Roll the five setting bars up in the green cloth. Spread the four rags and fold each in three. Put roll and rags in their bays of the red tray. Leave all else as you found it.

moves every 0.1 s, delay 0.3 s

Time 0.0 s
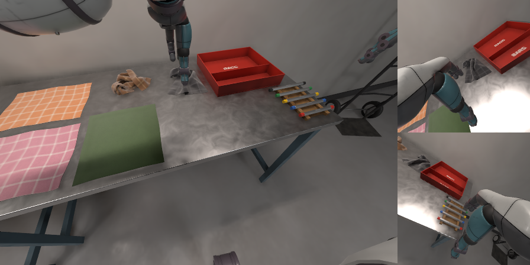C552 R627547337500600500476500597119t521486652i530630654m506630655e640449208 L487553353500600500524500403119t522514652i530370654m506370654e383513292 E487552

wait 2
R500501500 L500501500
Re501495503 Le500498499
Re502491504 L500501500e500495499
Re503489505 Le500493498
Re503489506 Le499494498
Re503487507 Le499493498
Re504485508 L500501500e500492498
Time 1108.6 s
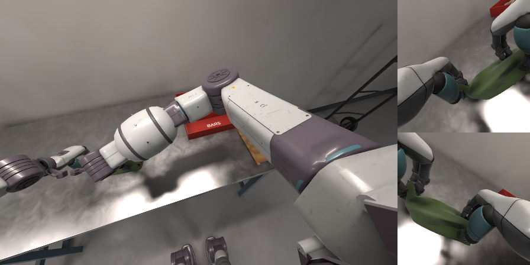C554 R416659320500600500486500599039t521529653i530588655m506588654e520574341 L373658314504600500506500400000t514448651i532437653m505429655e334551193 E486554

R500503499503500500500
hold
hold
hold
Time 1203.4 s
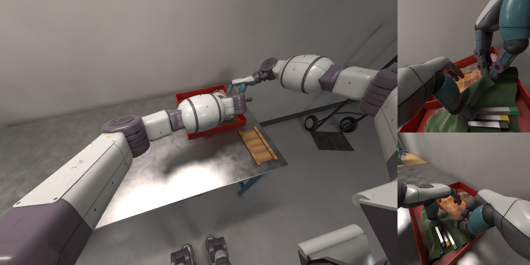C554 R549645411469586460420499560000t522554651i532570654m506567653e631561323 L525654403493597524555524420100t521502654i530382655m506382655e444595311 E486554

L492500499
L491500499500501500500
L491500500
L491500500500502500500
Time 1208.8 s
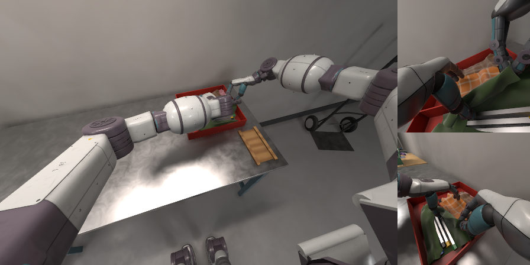C554 R549645411469586460420499560000t522554651i532570654m506567653e631561323 L514656404494596526548525416100t521502654i530382655m506382655e431595310 E486554

L492501498t499501500
L493502498
L495501499
hold
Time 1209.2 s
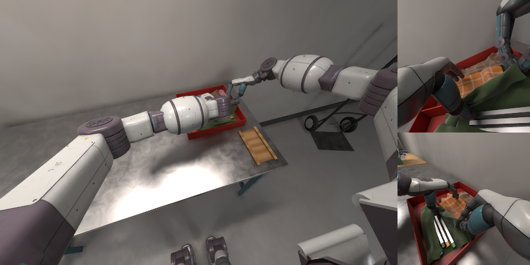C554 R549645412469586461420499560000t522554651i532570654m506567653e630561323 L512656403494596526548526416100t522502653i530382655m506382655e428594309 E486554

hold
hold
hold
L498501500t498500500
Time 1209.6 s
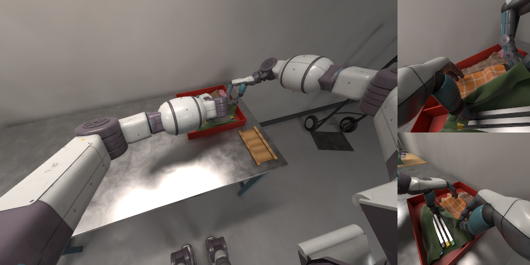C554 R549645412469586460420499560000t522554651i532570654m506567653e631561323 L510656403494596526548525416100t522502653i530382655m506382655e426595309 E486554

L497501499
L495501499
L494501499
L494501499
L495501499
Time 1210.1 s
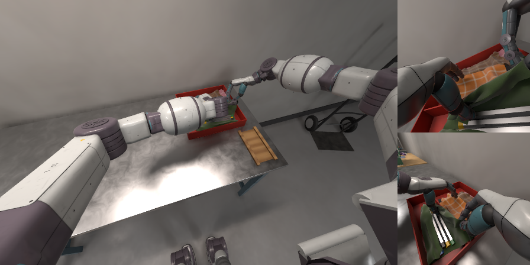C554 R549645412469586460420499560000t522554651i532570654m506567653e630561323 L509656402494596526548525416100t522502653i530382655m506382655e426595308 E486554

L496500499
L497499500
L498498500
L497497500
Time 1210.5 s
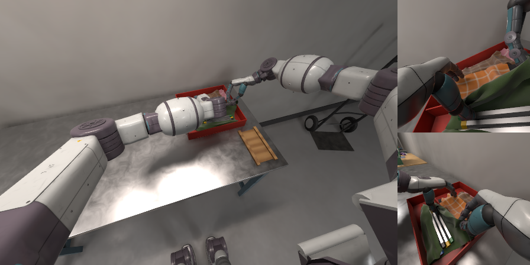C554 R549645412469586460420499560000t522554651i532570654m506567653e631561323 L507656402494596526548525416100t521502653i530382655m506382655e424595308 E486554

L496498500
L494499499t501500500
L492500498e493497500
L490501498
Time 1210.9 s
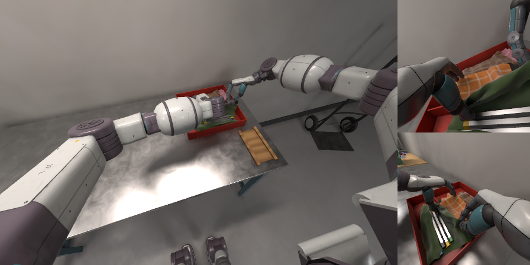C554 R549645412469586460420499560000t522554651i532570654m506567653e631561323 L505655402494596526548526416100t520503653i530382655m506382655e422595307 E486554

L489500499t501499500
L489501498
L489500498
L490500498
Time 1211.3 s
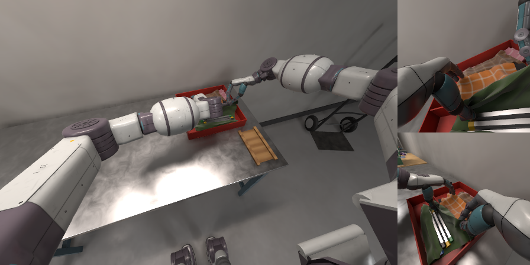C554 R549645412469586460420499560000t522554651i532570654m506567653e631561323 L502655401494596526548526416101t521503653i530382655m506382655e419594307 E486554

L493500499
L495501499
L497501499
hold
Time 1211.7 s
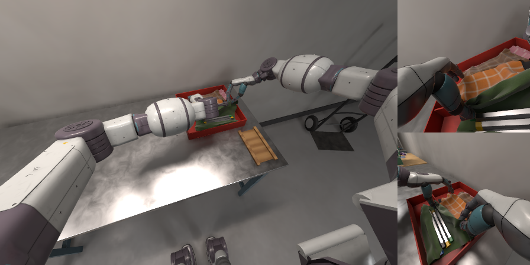C554 R549645412469586460420499560000t522554651i532570654m506567653e631561323 L498655400494596526548526416100t522502653i530382655m506382655e415594305 E486554

hold
hold
hold
L500497498
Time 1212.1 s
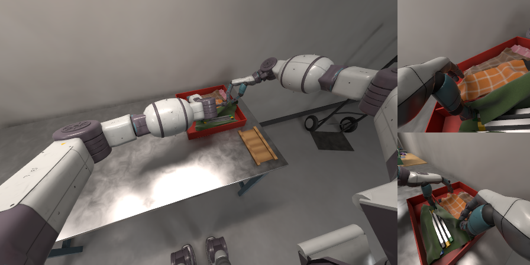C554 R549645412469586460420499560000t522554651i532570654m506567653e631561323 L497655400494596526548526416100t522502653i530382655m506382655e414594305 E486554

L500495497501499500500
L499492495e497495502
L499492493500499501500
L499491493500499501500
L501493493
L503495494501498500500
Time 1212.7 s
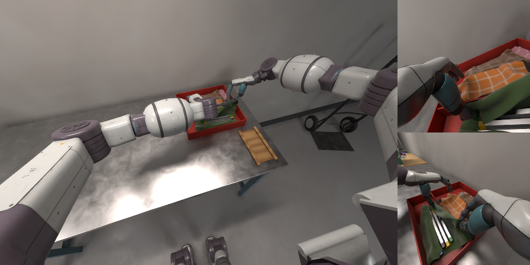C554 R549645411469586460420499560000t522554651i532570654m506567653e631561323 L497653399494596527549527417100t522502653i530382655m506382655e413593305 E486554

L507496494501498501500
L513496493501498501500
L516496494502497502500
L519497494503497502500
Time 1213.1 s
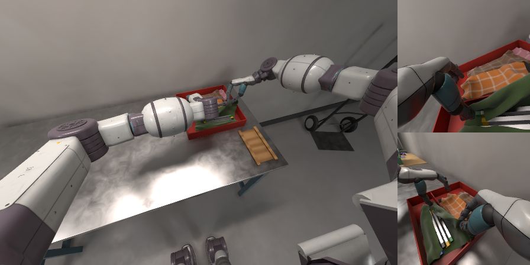C554 R549645411469586460420499560000t522554651i532570654m506567653e631561323 L497650396493596528550527418100t522502653i530382655m506382655e412593305 E486554

L520497495503497502500e521501506
L520498496502497502500e521500506
L519498497e521500506
L517501497501498501500e520503504
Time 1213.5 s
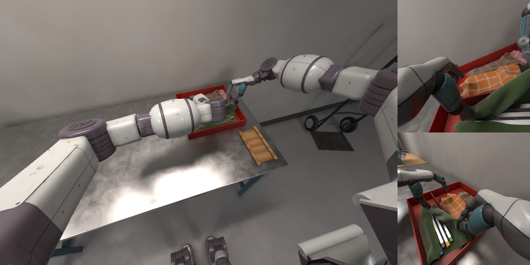C554 R549645411469586460420499560000t522554651i532570654m506567653e631561323 L503648393490595530552531420100t522502653i530382655m506382655e418594306 E486554

L516501499501497501500e519503503
L516503499e520503503
L515505499501498501500e518503502
L513505500
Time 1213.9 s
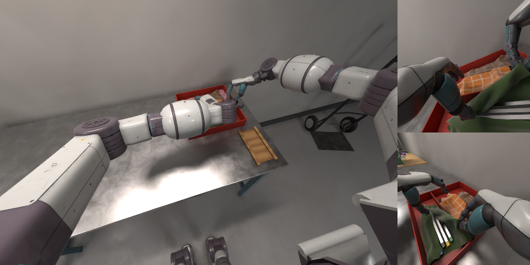C554 R549645411469586460420499560000t522554651i532570654m506567653e631561323 L510648392487594532554534423100t522502653i530382655m506382655e427594309 E486554

L509505501501499500500
L505504501
L502505500
L500505500
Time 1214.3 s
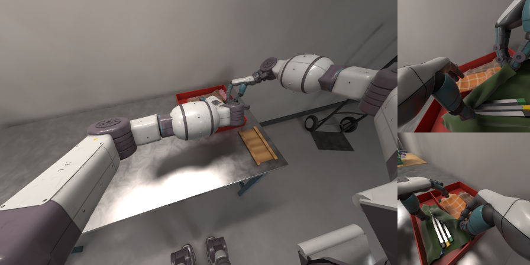C554 R549645411469586460420499560000t522554651i532570654m506567653e631561323 L517649392485593532556535425100t522502653i530382655m506382655e434596310 E486554

L500505500
L501505500
L501505500
hold
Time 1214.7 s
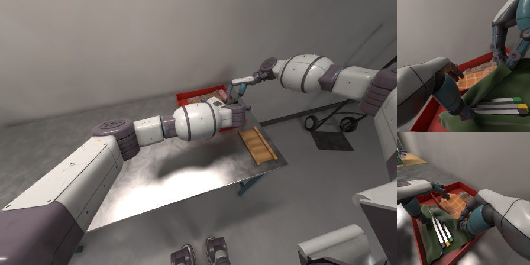C554 R549645412469586460420499560000t522554651i532570654m506567653e631561323 L518651392485593533557535426100t522502653i530382655m506382655e436597309 E486554

L500502500
hold
hold
Lt500501500
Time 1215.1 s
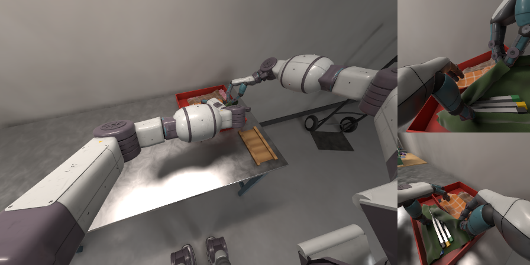C554 R549645411469586460420499560000t522554651i532570654m506567653e631561323 L518653392485593533557535426100t522502653i530382655m506382655e437598309 E486554

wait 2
L500501500
L500502500
L500502501
L499502503t499500500
L498502505
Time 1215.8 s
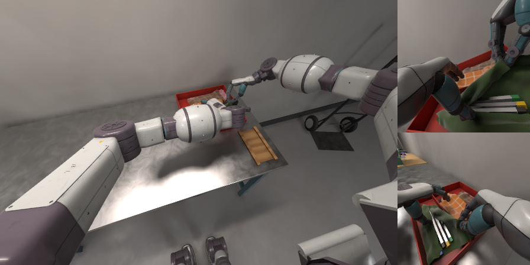C554 R549645412469586460420499560000t522554651i532570654m506567653e631561323 L518653392485593533557535426100t522502653i530382655m506382655e437598309 E486554

L498501506
L498501506
L498501506
L498501505t501500500
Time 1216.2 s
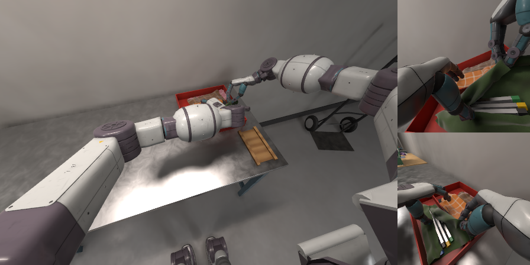C554 R549645412469586460420499560000t522554651i532570654m506567653e631561323 L518654393485593532557535425100t521502653i530382655m506382655e437598309 E486554

L499501503
L500501502
L500501501
Lt501499501
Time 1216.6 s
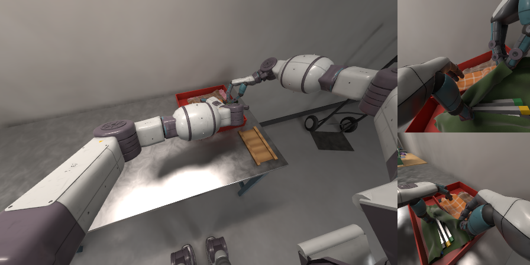C554 R549645412469586460420499560000t522554651i532570654m506567653e631561323 L517654395485593532557535425101t521503653i530382655m506382655e437598309 E486554

hold
Lt502498501
L499501502e501497502
L499501503t502498500
L499501505
L499501506
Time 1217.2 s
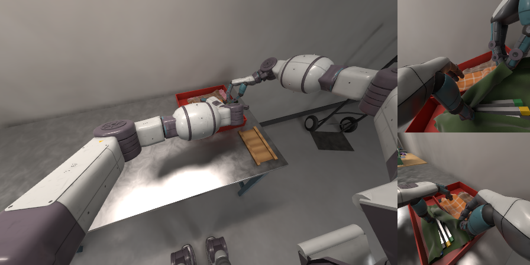C554 R549645412469586460420499560000t522554651i532570654m506567653e631561323 L517654396485593532557535425101t521503654i530382655m506382655e437598309 E486554

L499501506
L499500506
L499500506t500500499
L499500506
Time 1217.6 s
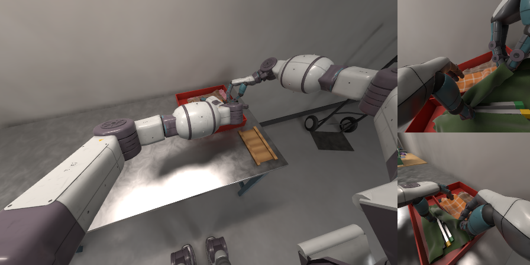C554 R549645412469586460420499560000t522554651i532570654m506567653e631561323 L517654397485593532557535425099t522502654i530382655m506382655e437597310 E486554

L500500505
L500500503t500500501
Lt500499501
hold
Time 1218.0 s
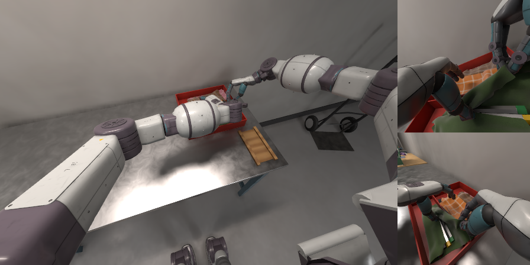C554 R549645412469586460420499560000t522554651i532570654m506567653e631561323 L516654399485593532557535425100t522502653i530382655m506382655e438596310 E486554

hold
L500501502
L500500504
L499500505t500498500
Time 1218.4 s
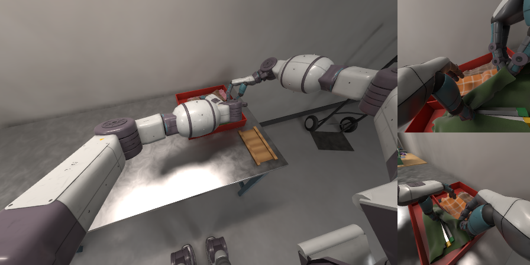C554 R549645412469586461420499560000t522554651i532570654m506567653e631561323 L516653400485593533557535425101t521503653i530382655m506382655e438596310 E486554

L499500505
L499500505
L500500504
hold
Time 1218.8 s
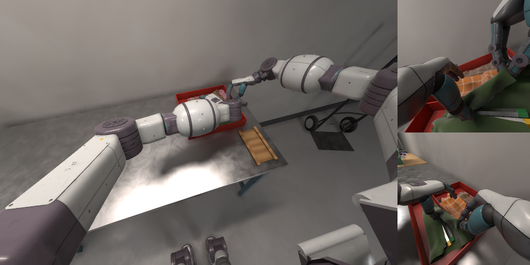C554 R549645412469586460420499560000t522554651i532570654m506567653e631561323 L516653402485593533557535425101t521503653i530382655m506382655e438596310 E486554

Lt501500500
hold
hold
L501498499
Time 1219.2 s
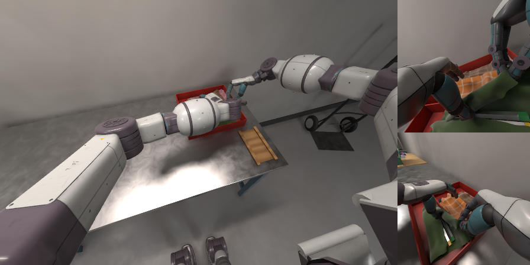C554 R549645412469586460420499560000t522554651i532570654m506567653e631561323 L516653403485593533557535425099t521502653i530382655m506382655e439596310 E486554

L503495499
L505493498e502494503
L507493497
L510495496500499500500
L513499495499498500500
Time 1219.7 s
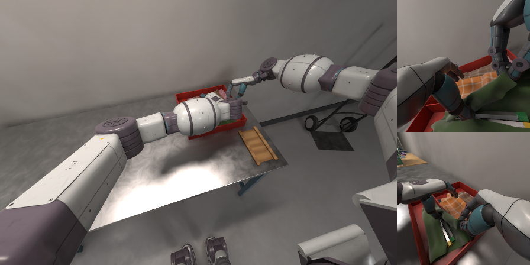C554 R549645412469586460420499560000t522554651i532570654m506567653e631561323 L517652403485593533557535426100t522502653i530382655m506382655e439596310 E486554

L518500494500497500500
L521499494500497500500
L520499494
L516500496500498501500
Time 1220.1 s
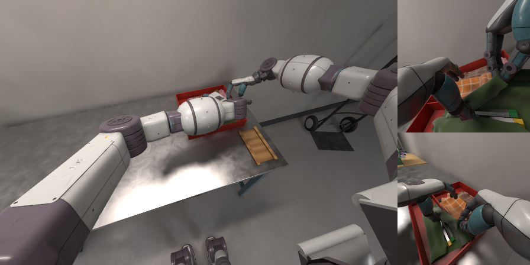C554 R549645412469586460420499560000t522554651i532570654m506567653e631561323 L520651401485593532558535426100t522502653i530382655m506382655e442595311 E486554

L510502497
L507504498e508499501
L504506499
L504507500
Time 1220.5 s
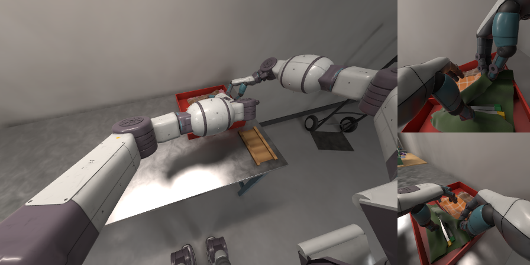C554 R549645412469586460420499560000t522554651i532570654m506567653e630561323 L528650399483593532560535428100t522502653i530382655m506382655e451596311 E486554

L503506500
L502505500
hold
L500501502t500501500
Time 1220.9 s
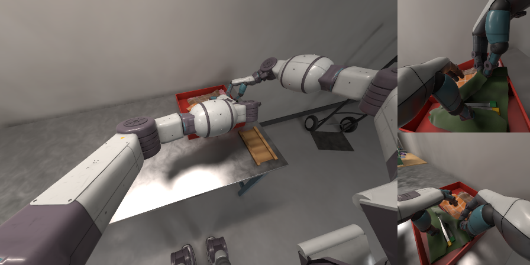C554 R549645411469586460420499560000t522554651i532570654m506567653e631561323 L531653398483593532560535429100t522502653i530382655m506382655e454596311 E486554

L499501505
L498501507
L498501507
L498501507
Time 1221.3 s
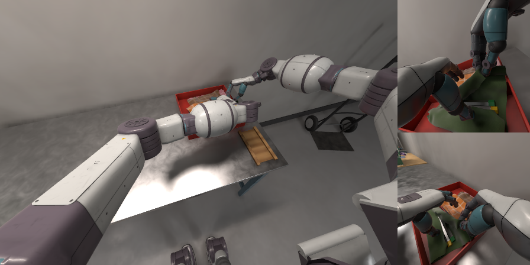C554 R549645412469586461420499560000t522554651i532570654m506567653e631561323 L531653399483593532560535429099t521502653i530382655m506382655e455597311 E486554

L498501506
L498501505
hold
Lt501498501
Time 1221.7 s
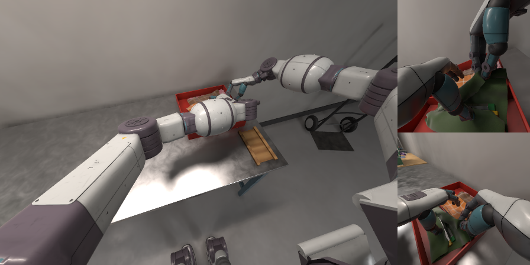C554 R549645412469586460420499560000t522554651i532570654m506567653e631561323 L530653402483593531560535428101t521503653i530382655m506382655e455596311 E486554

hold
Lt501497501
hold
hold
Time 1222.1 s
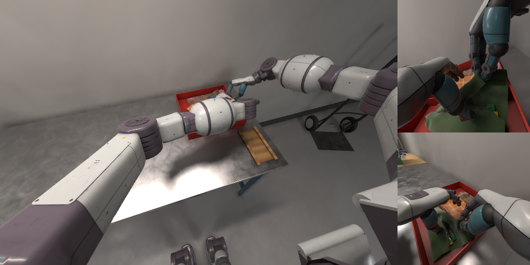C554 R549645412469586460420499560000t522554651i532570654m506567653e631561323 L530653402483593531560535428102t521504653i530382655m506382655e455596311 E486554

Lt501497500
hold
hold
hold
hold
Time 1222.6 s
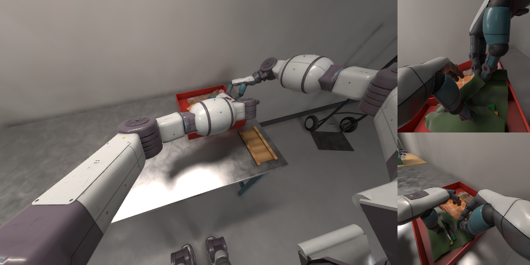C554 R549645412469586460420499560000t522554651i532570654m506567653e631561323 L530653402483593531560535428101t521503653i530382655m506382655e455596311 E486554

hold
L500501502
L500501504
L499501505
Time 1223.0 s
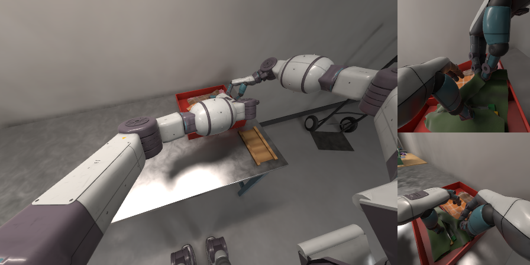C554 R549645412469586460420499560000t522554651i532570654m506567653e631561323 L530653402483593531560535428099t521502653i530382655m506382655e455596311 E486554

L499500506t501499501
L499500506
Lt501499500
L500500502t501499500
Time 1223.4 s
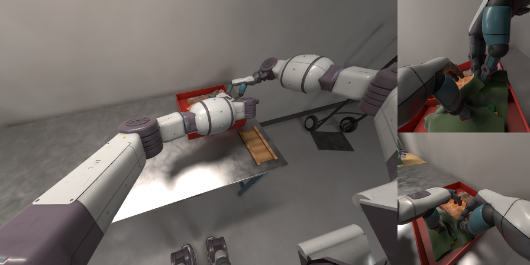C554 R549645412469586461420499560000t522554651i532570654m506567653e631561323 L530654404483593531560535428100t521502653i530382655m506382655e456596311 E486554

hold
hold
hold
hold
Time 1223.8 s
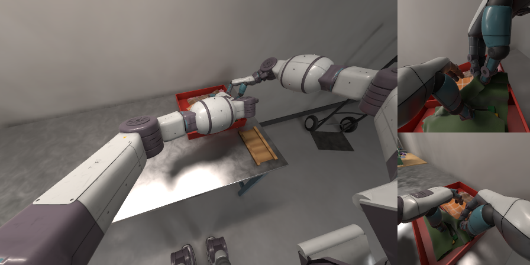C554 R549645412469586460420499560000t522554651i532570654m506567653e631561323 L530653405483593531560535428100t521502653i530382655m506382655e456595311 E486554

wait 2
L500501502
L499501503
L499501504
L499501505
L499500505e501496502
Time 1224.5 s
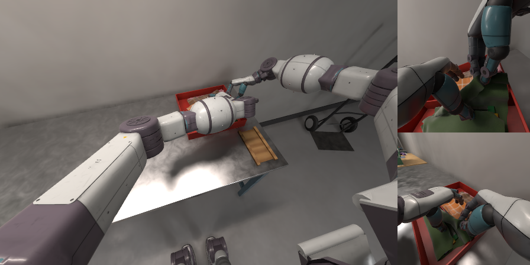C554 R549645412469586461420499560000t522554651i532570654m506567653e631561323 L530653406483593532560535428100t521503653i530382655m506382655e456595312 E486554

L499500505e501496502
L499500505e501497501
L500500503
L499500502t502497500
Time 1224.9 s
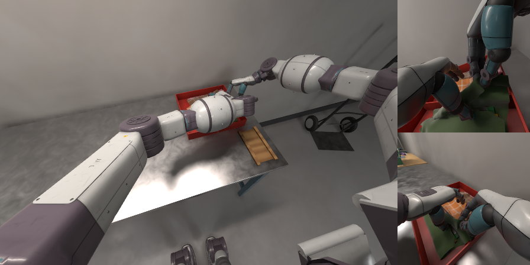C554 R549645412469586460420499560000t522554651i532570654m506567653e631561323 L529653407483593531560535428101t521503653i530382655m506382655e457595312 E486554

hold
hold
hold
hold
